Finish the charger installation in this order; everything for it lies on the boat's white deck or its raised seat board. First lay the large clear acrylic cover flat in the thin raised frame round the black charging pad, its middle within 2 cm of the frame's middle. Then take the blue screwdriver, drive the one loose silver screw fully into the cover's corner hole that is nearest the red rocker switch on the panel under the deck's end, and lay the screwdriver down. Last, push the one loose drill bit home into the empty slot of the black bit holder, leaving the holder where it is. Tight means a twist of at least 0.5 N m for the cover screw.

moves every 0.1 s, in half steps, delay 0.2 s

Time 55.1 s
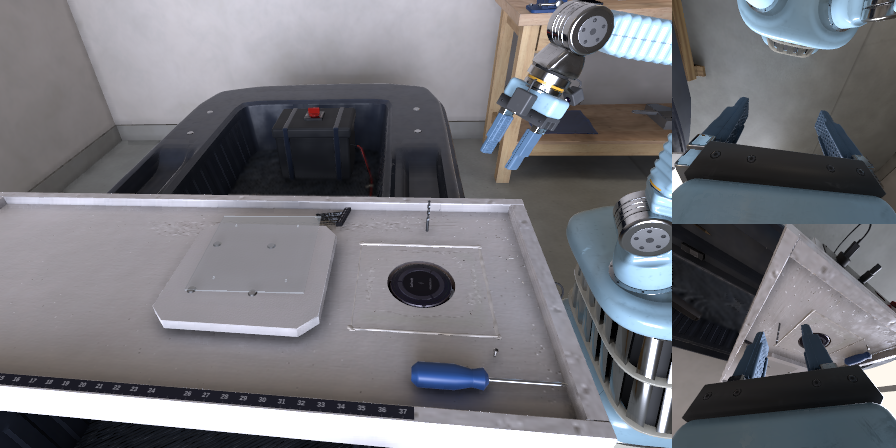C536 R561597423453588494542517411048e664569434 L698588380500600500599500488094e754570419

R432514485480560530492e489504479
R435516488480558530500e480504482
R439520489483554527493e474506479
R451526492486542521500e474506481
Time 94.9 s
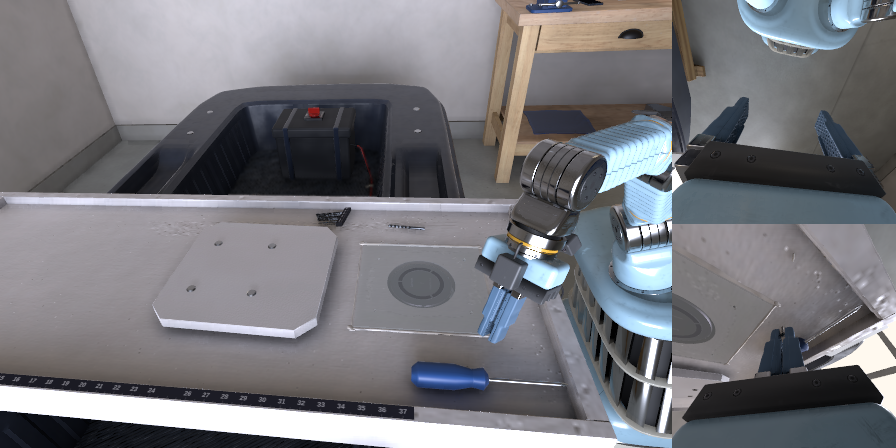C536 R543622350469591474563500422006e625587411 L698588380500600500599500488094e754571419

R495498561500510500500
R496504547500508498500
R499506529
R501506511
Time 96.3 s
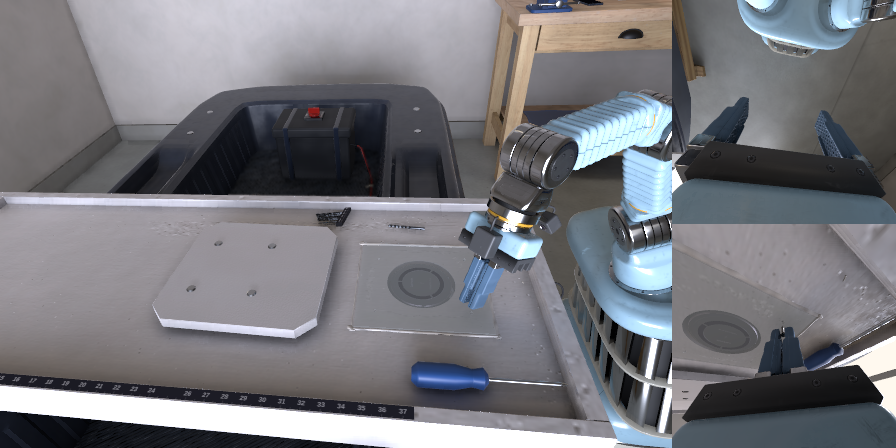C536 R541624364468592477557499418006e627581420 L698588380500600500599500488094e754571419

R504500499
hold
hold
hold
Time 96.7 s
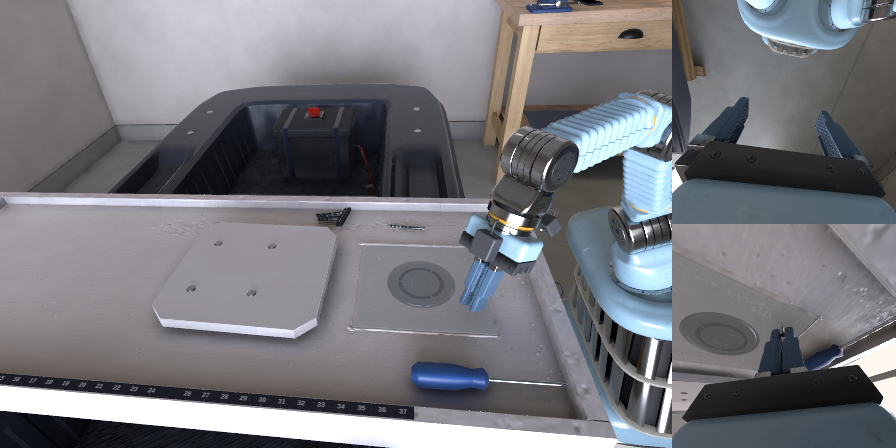C536 R541625363468592477557499418006e627581420 L698588380500600500599500488094e754571419

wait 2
R502498500
hold
R502500500
hold
R501500502
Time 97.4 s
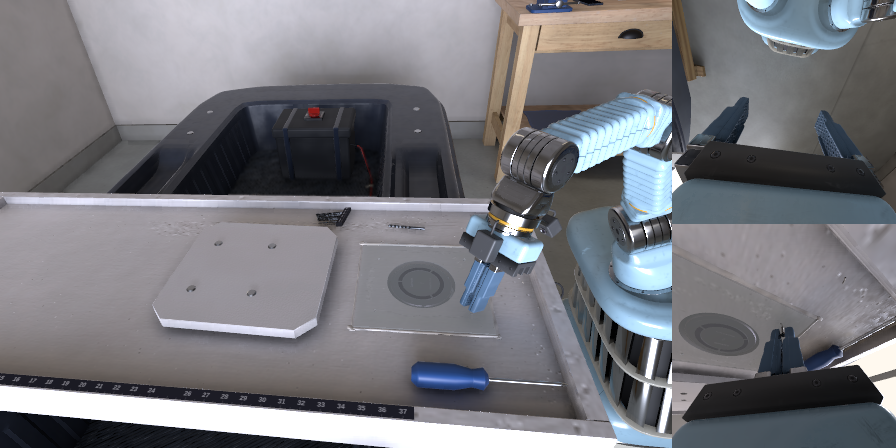C536 R541625363468592477557499418006e627581420 L698588380500600500599500488094e754571419

hold
R501500502
R504498499
R504498499
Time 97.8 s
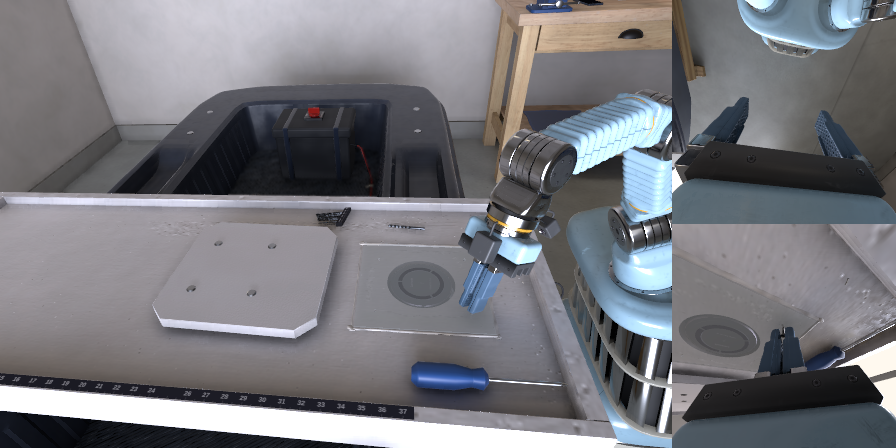C536 R541626363468592477557499418007e627581420 L698588380500600500599500488094e754571419

R504496499
R502496500
hold
hold
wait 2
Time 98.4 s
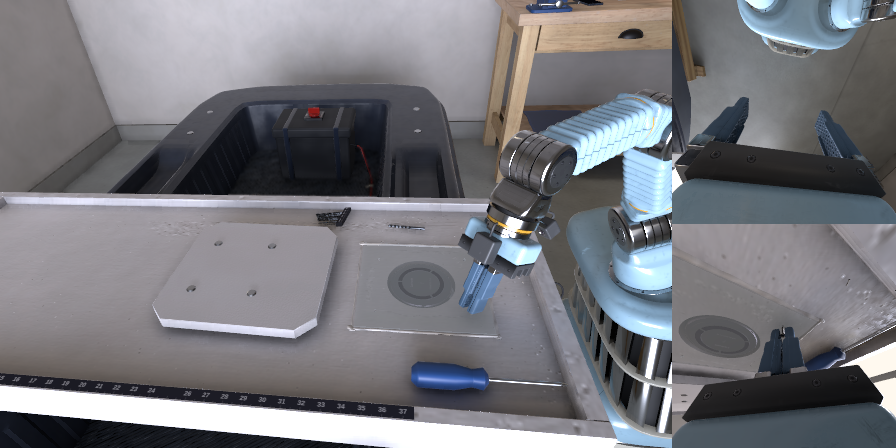C536 R541626363468592477557500418006e627581420 L698588380500600500599500488094e754571419

hold
R504496499
hold
R507496498
hold
R502496500500500500500
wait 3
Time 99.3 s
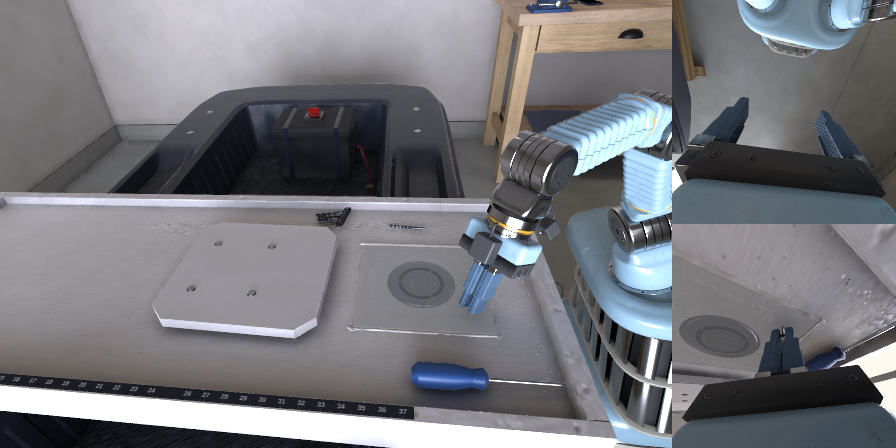C536 R541626363467592477557500418006e627581420 L698588380500600500599500488094e754571419

hold
hold
R502496499498500500512
hold
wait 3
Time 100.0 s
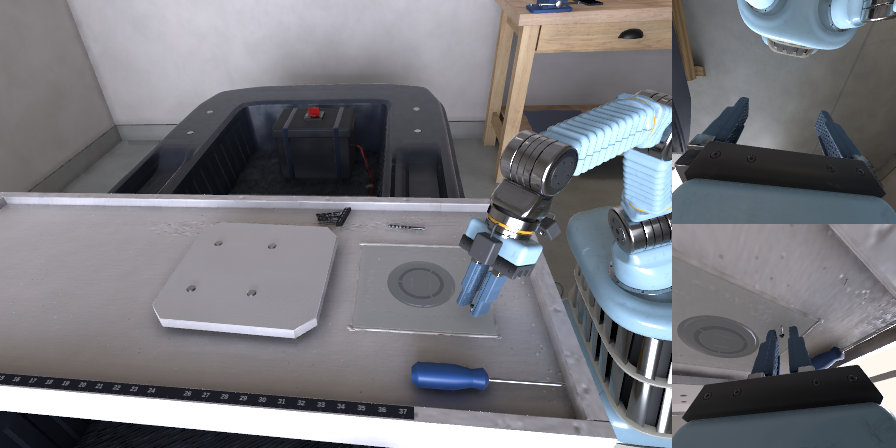C536 R541626363468592477557499418018e627581420 L698588380500600500599500488094e754571419

hold
R501488502
R502480500500500502500
R498468493497504503500
R492462483494512507508
R482462465488528514500
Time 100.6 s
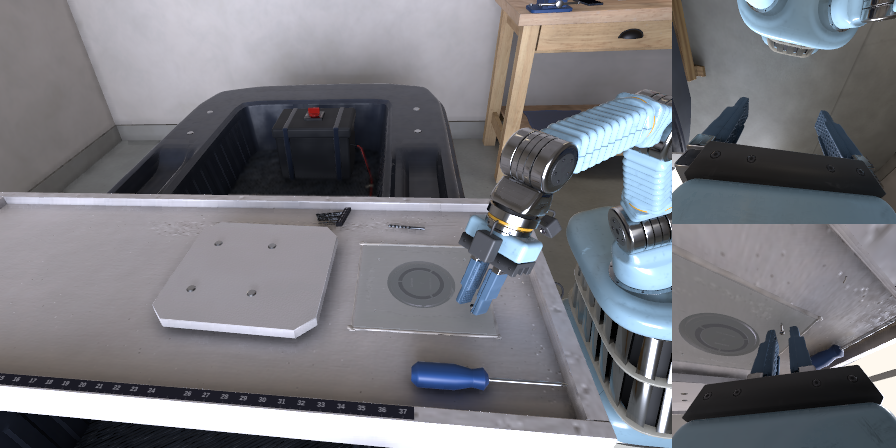C536 R541624363467591477556499417018e627582420 L698588380500600500599500488094e754571419

R472466448484542521508
R465468433479552526500
R460468428476558529508
R460470428476560531500
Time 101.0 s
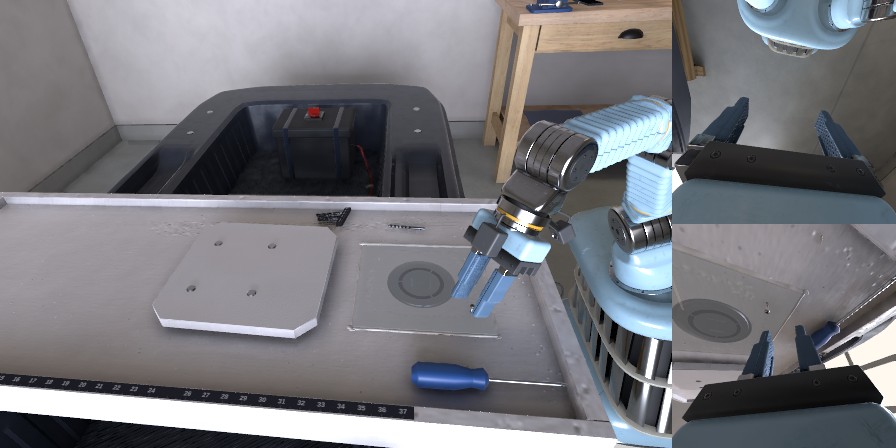C536 R536617354453585478537496407034e629585410 L698588380500600500599500488094e754571419

R462472431478558530504
R463482441481548526500
R468500457485536519500
R473518475491522512500
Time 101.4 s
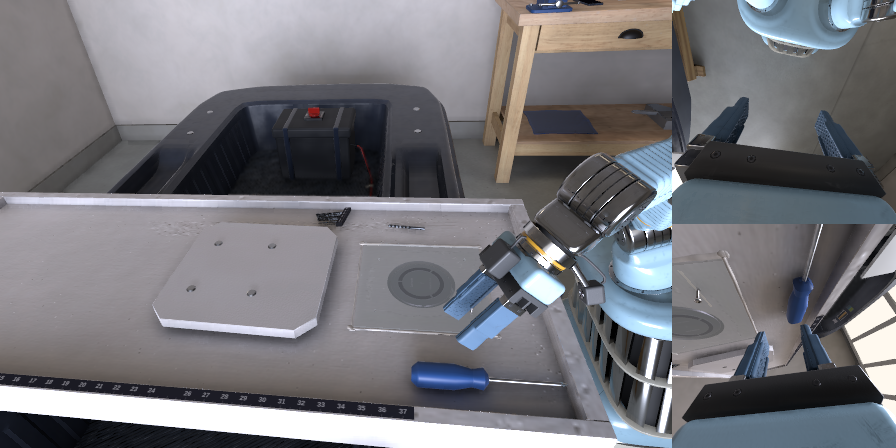C536 R528612340431571490499485401046e626598393 L698588380500600500599500488094e754571419

R480530489
R486524498
R492516500500500502500
hold
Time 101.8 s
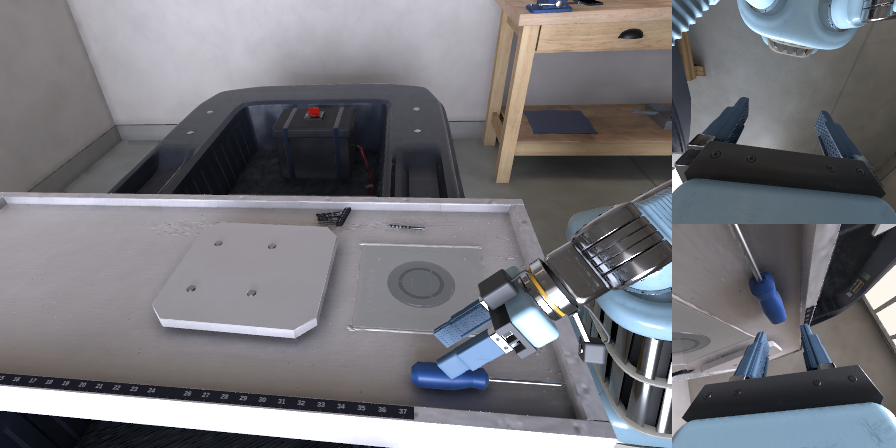C536 R523617335425566496487479403046e622606389 L698588380500600500599500488094e754571419

hold
hold
hold
hold
hold
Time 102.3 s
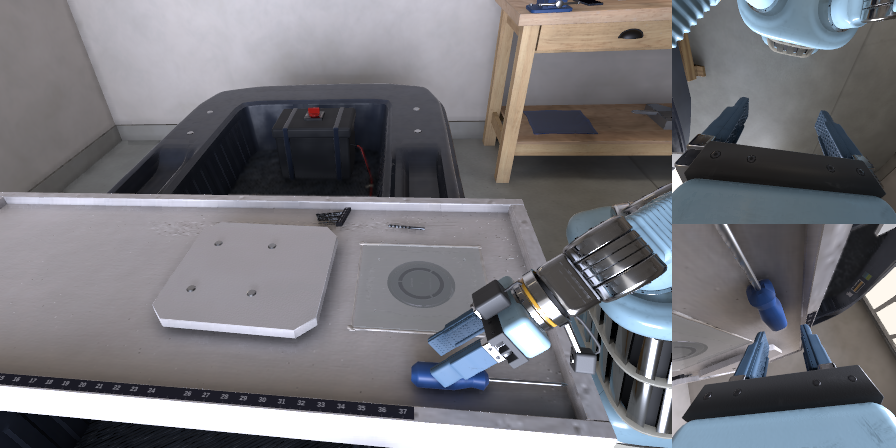C536 R522619335424565496487479403046e622606388 L698588380500600500599500488094e754571419

hold
R501508504
R501520504
R501526504
R501524504
R501520502
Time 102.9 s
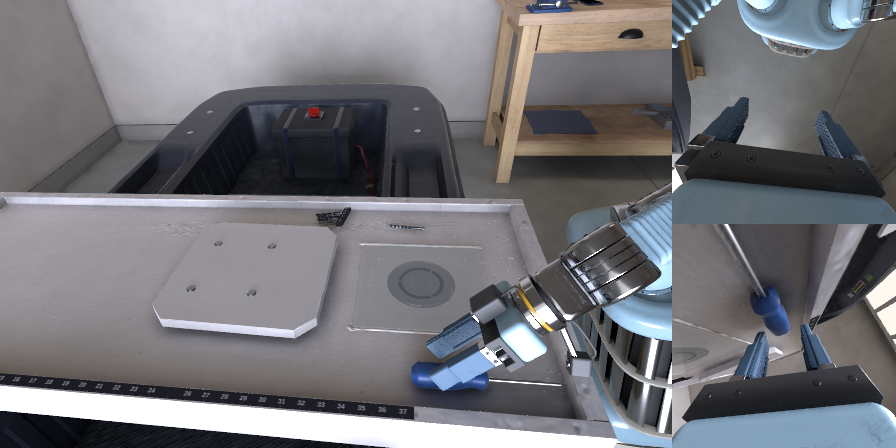C536 R522622335424565496487479403046e625605388 L698588380500600500599500488094e754571419

R504516501
hold
hold
hold
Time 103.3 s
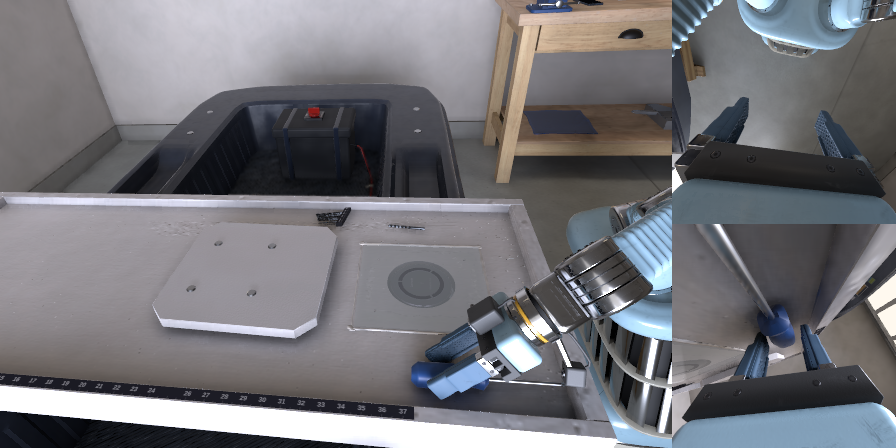C536 R522626335424565495487478403046e627604388 L698588380500600500599500488094e754571419

R501500502499500498460
R501500502499500498460
R502500500500500500460
R502498500500500500470
hold
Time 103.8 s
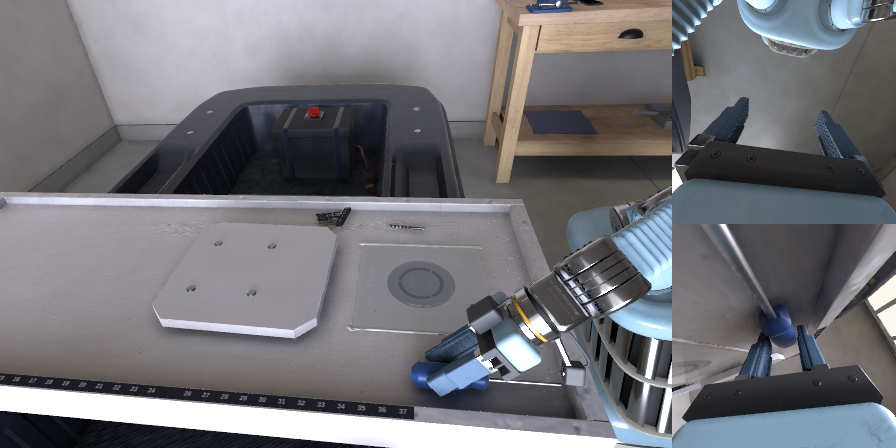C536 R522626335424565495487478403030e627604388 L698588380500600500599500488094e754571419

hold
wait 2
R504488501
R503476503
R504462516502504500500
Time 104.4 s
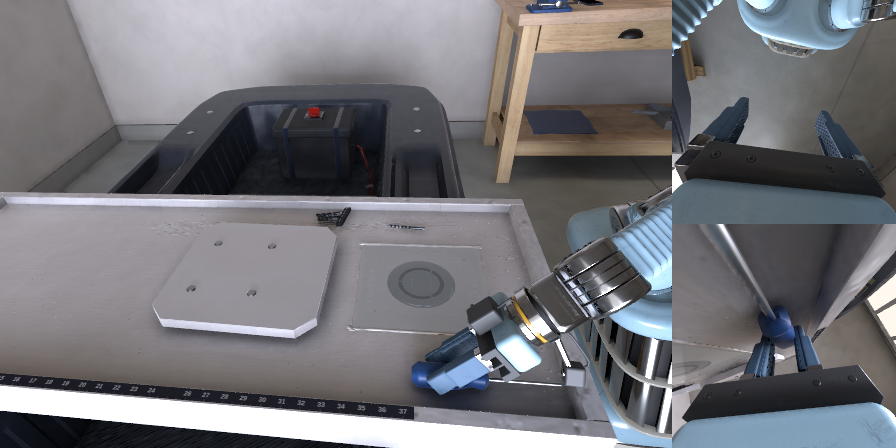C536 R522626335424565495487478403030e627604388 L698588380500600500599500488094e754571419

R507458537502510499500
R511466569505518497500
R519478598507524496500
R522490615509530496500e547460512
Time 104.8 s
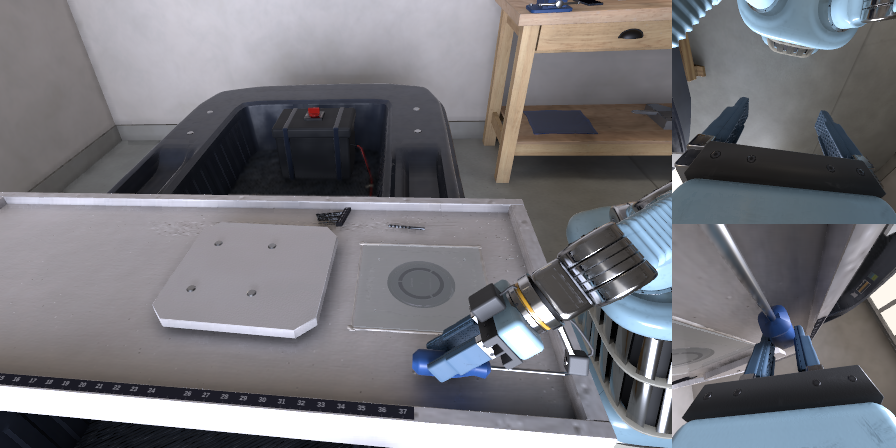C536 R522620340425566499483480404030e627601390 L698588380500600500599500488094e754571419

R524494624512534495500
R524494626512536495500
R525494628512534495500
R526494626512534495500
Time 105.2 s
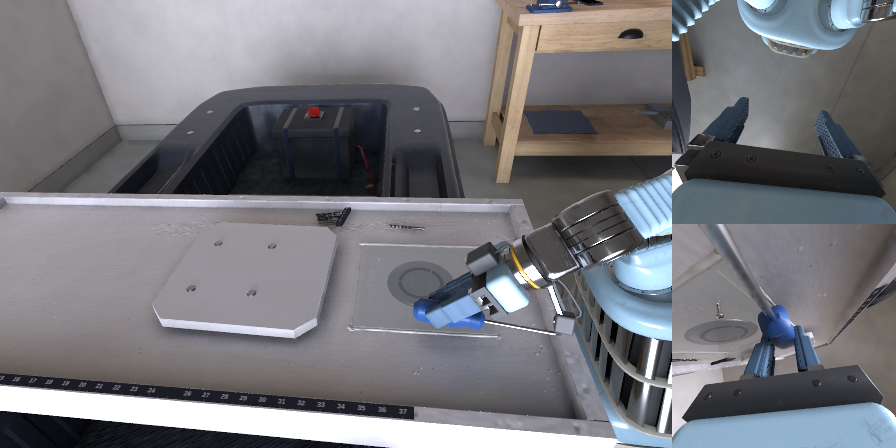C536 R526619363429568519463487408030e636593393 L698588380500600500599500488094e753571419

R526496624512534495500
R525500614510532494500
R523504597509528496500
R514514566507518498500
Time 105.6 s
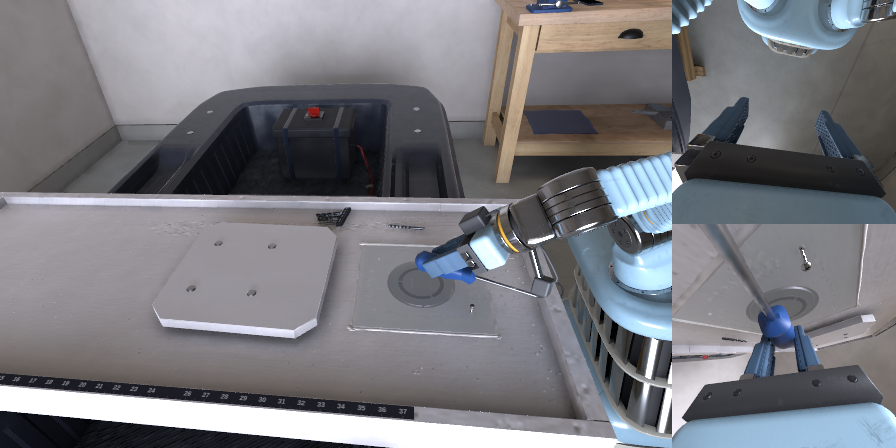C536 R531619388438568539443495418030e640589397 L698588380500600500599500488094e753571419

R509524537504510499500
R504522516
R503516505
hold
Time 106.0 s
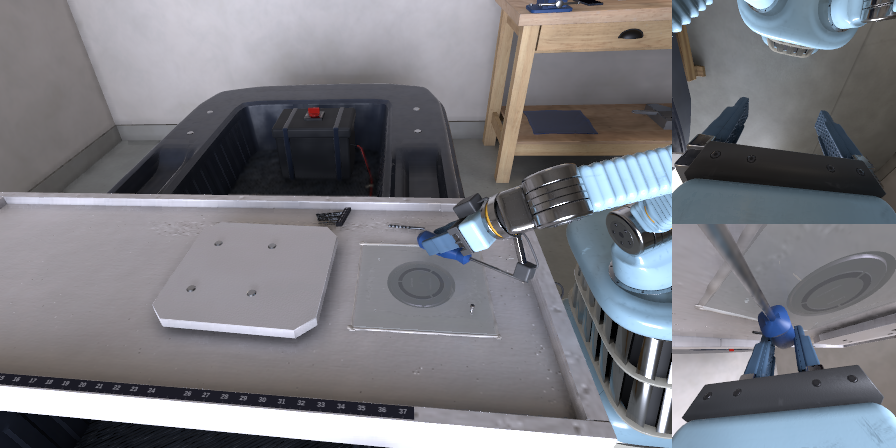C536 R533623399444567549434499425030e641589396 L698588380500600500599500488094e754571419

hold
hold
R501496502
R501498502
R502502500
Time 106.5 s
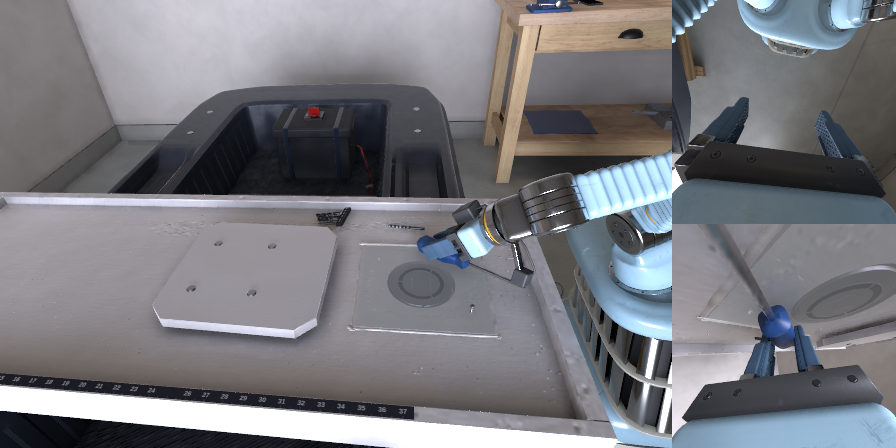C536 R533625399444567549434499425030e642589396 L698588380500600500599500488094e754571419

R502500500
R502496500
hold
hold
hold
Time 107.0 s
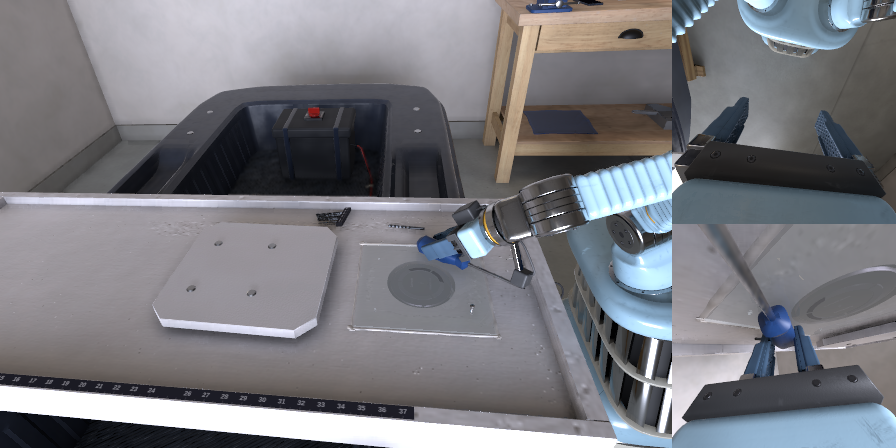C536 R533625399444567549434499425030e642589396 L698588380500600500599500488094e754571419

hold
hold
R501496502500500500510
R502496500500500500506
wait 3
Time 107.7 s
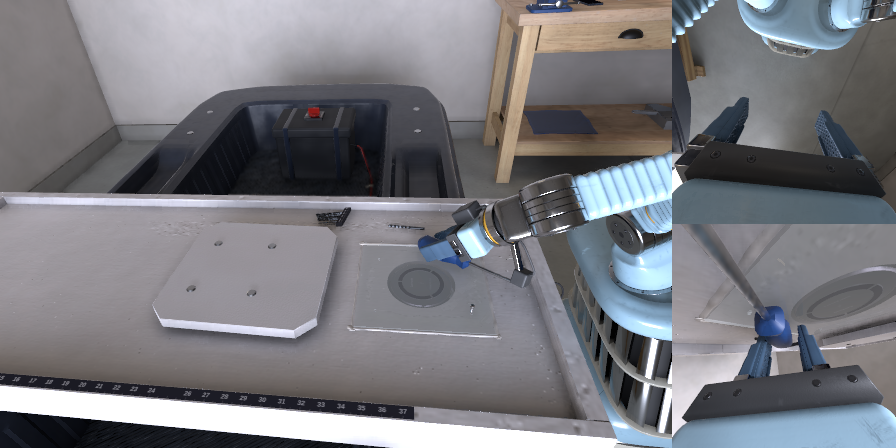C536 R533625399444567549434500425036e642589396 L698588380500600500599500488094e754571419

hold
hold
R501498504493500494500
R501500504485500486500
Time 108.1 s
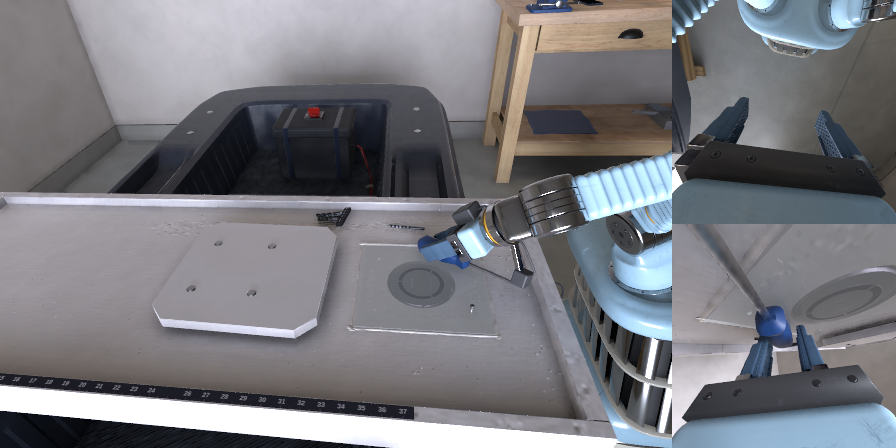C536 R533625399444567549434500425036e642589396 L698588380500600500599500488094e754571419

R499504506477500476500
R497506505473500468500
R496506507470500465500
R497504505468500465500
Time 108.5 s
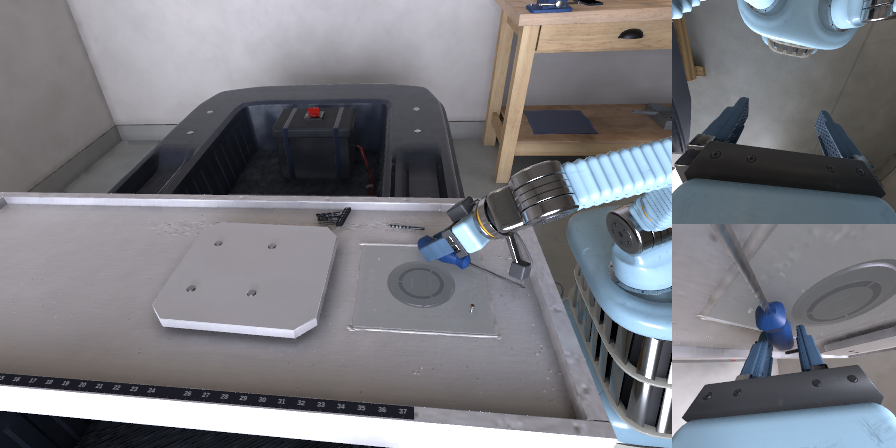C536 R532626400453578541433499425036e634587403 L698588380500600500599500488094e754571419

R497502505468500465500
R497500505470500465500
R499500504474500473500
R501500502480500481500
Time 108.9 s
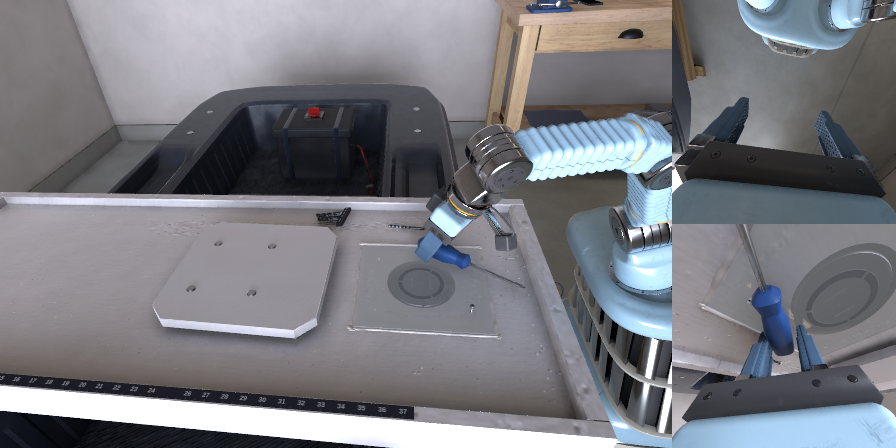C536 R531628401475594522433500426036e619590411 L698588380500600500599500488094e754571419

R501498502488500489500
hold
hold
R504496501
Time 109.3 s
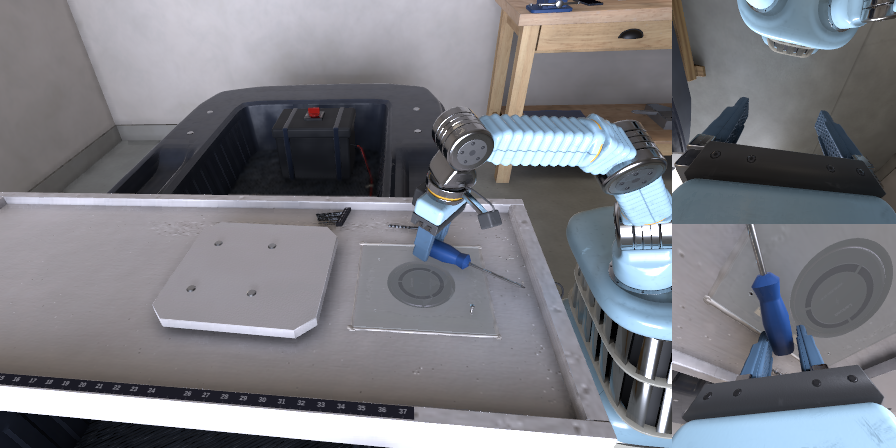C536 R531628401487599511433500426036e613593414 L698588380500600500599500488094e754571419

hold
hold
R501496502500500500464
hold
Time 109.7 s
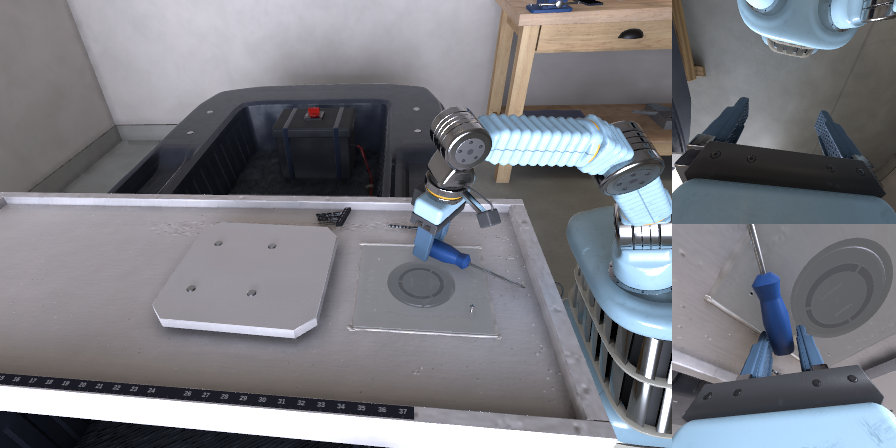C536 R531628401487599511433500426036e613593414 L698588380500600500599500488094e754571419

hold
hold
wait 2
R502488500
R502476500
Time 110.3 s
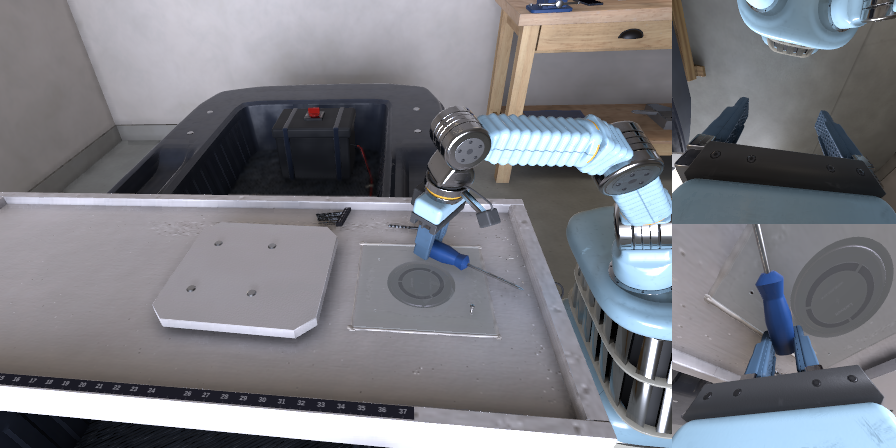C536 R531628401487599511433500426028e613593414 L698588380500600500599500488094e754571419

R502458499500498502500
R505444497501494504500
R511442490501482511500
R517448484500470515500
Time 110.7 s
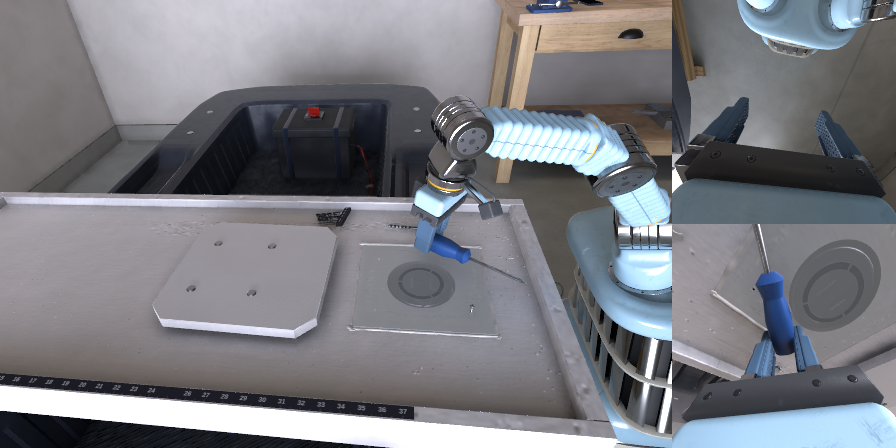C536 R531621401486598511435499424028e610595415 L698588380500600500599500488094e754571419

R523450475501458521500
R524454471502452525500
R525458467501450527500
R525458467502450525500
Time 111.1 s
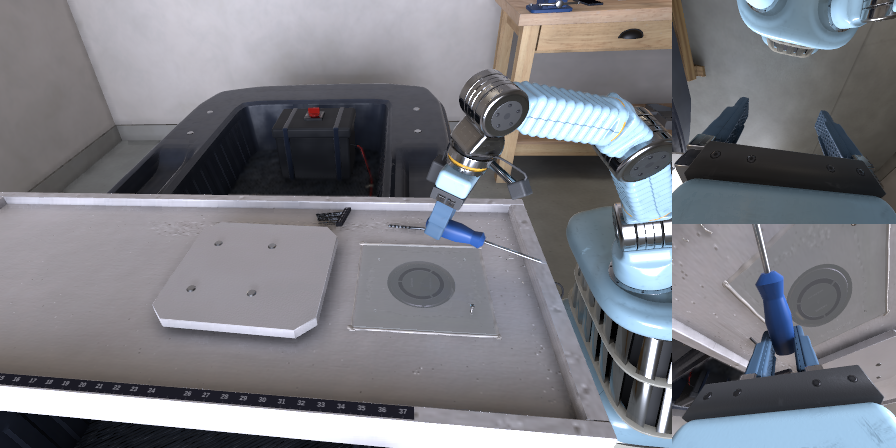C536 R535612396470595506458492410028e622584418 L698588380500600500599500488094e754571419

R527458466502450525500e550460564
R529458468502452525500e530468584
R528464470503456521500e491486609
R524470469502462517500e440516623
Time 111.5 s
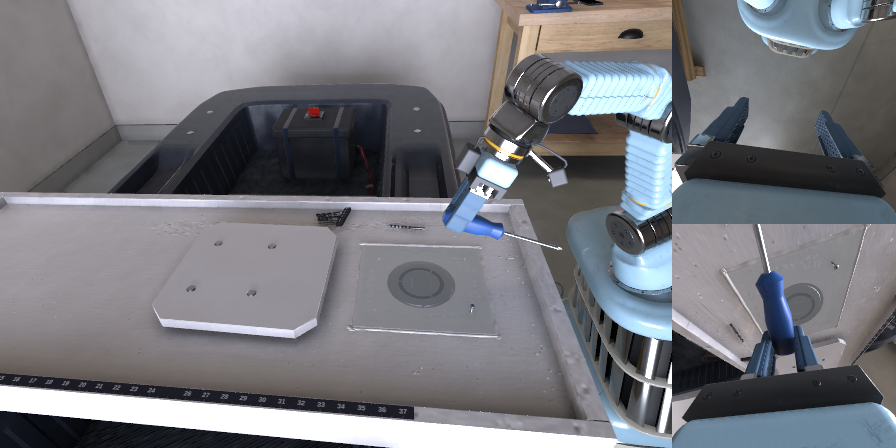C536 R539604389453588494493489401028e633576433 L698588380500600500599500488094e753571419

R520470468499462518500
R522464469500458523500
R526454470501454527500
R529454466501454527500
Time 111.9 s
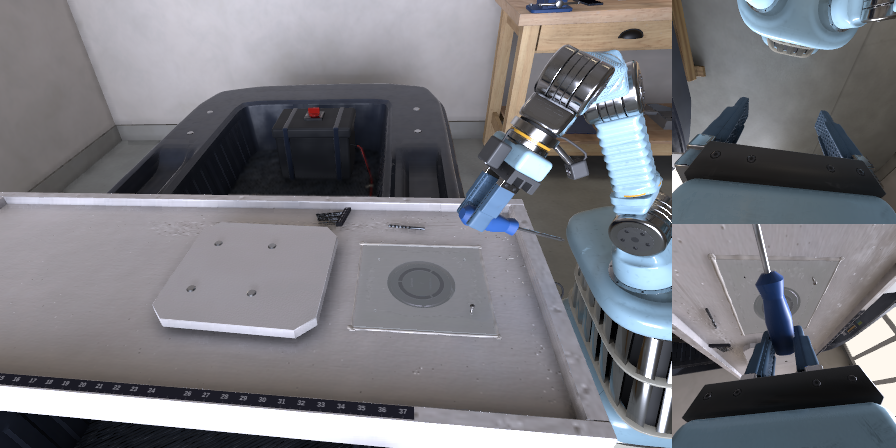C536 R544599383445581480522491403028e621580454 L697588380500600500599500488094e754571419

R527456466499456529500
R518462471494468532500
R508466477487478536500
R498472483480490538500e487524552
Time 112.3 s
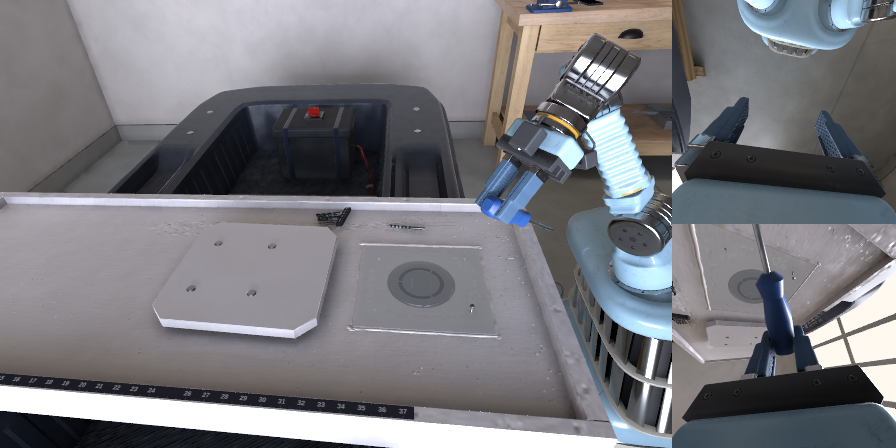C536 R548590376438569462550498414028e617583463 L698588380500600500599500488094e754571419

R495472486476496539500e492522549
R493472488473500541500e497516543
R493472488473500541500
R495472488473500541500
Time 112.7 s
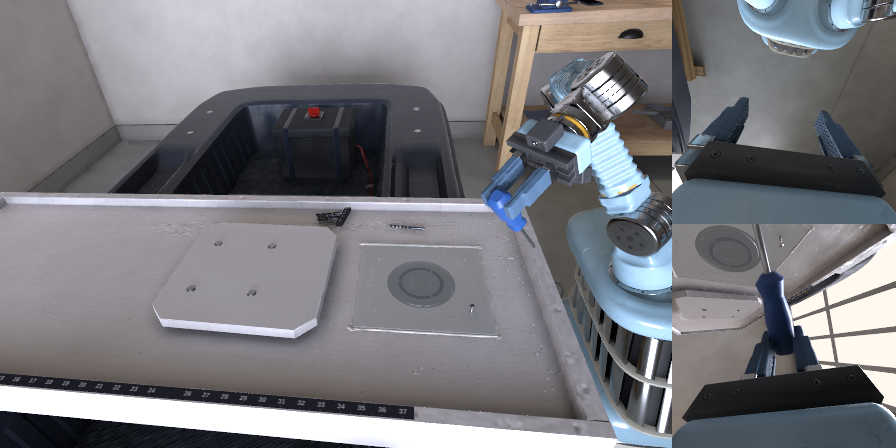C536 R547585372424543451554500416028e616587472 L698588380500600500599500488094e753571419

R496472491473500541500
R496472493475500541500e496512517
R496472493475500541500
R496470491473500541500
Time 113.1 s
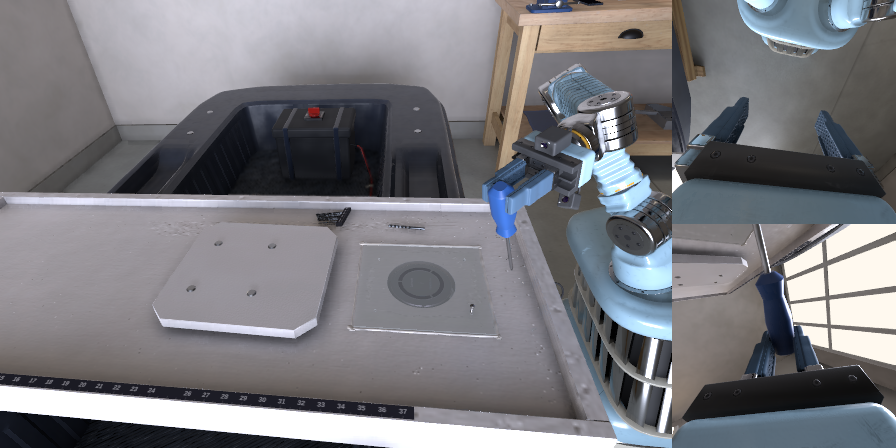C536 R546581370416510446554500416028e617589477 L698588380500600500599500488094e754571419

R498470491473500541500
R498472493476502539500
R500474494479508534500
R496480493486520521500
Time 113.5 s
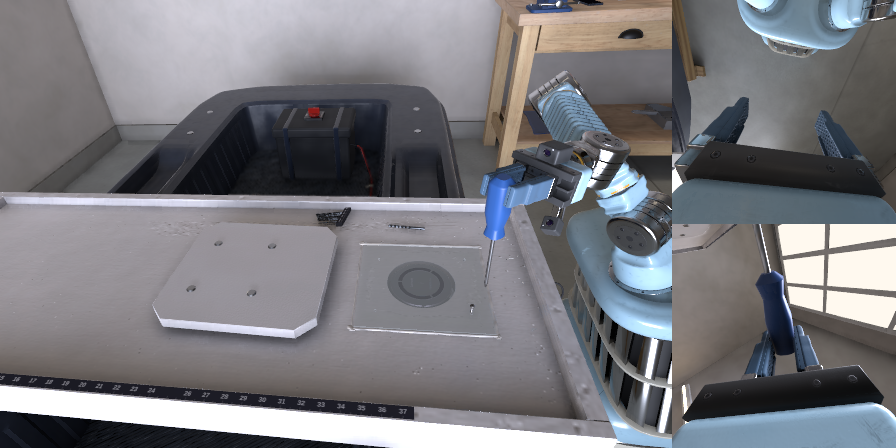C536 R544576368418478447554499416028e611592477 L698588380500600500599500488094e753571419

R494486492494532507500
R489492493500542494500
R488496497502548486500
R488498497504550484500
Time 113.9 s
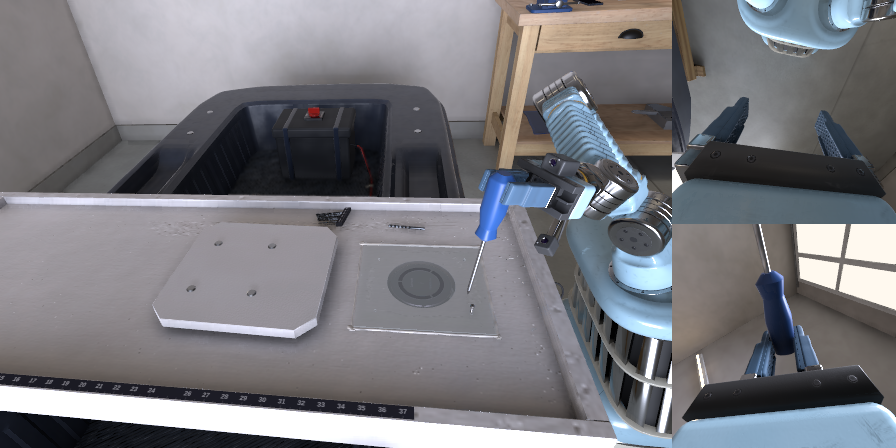C536 R542574366411469466537498407028e614586464 L698588380500600500599500488094e754571419

R490494499504552484500
R494492500504552484500
R498496500502550486500
R498510500501546488500
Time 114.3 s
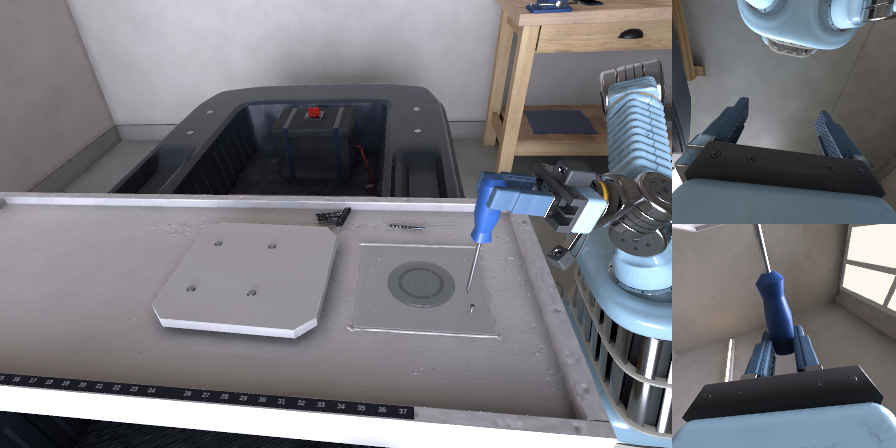C536 R540574365402478498502499400028e636574436 L698588380500600500599500488094e754571419

R498518500500540492500
R502516500501530496500
R504510501500520498500
R503504503
